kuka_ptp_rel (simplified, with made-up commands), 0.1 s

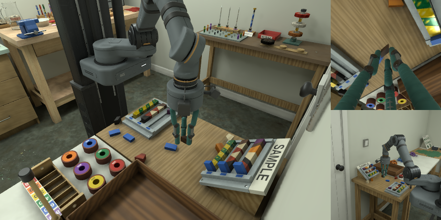R joints -33 63 39 87 -16 61 40, 561 -122 63, 2 0 -100, 100 6 2, 27. Torso joints 732. Base. Camera 829 -522 531, -52 61 -59, 76 64 -1

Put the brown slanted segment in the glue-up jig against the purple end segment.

PTP_REL {A1 -2.38, A2 2.73, A3 -2.98, A4 5.24, A5 0.94, A6 -2.48, A7 -4.11}
GRIP(22.0)
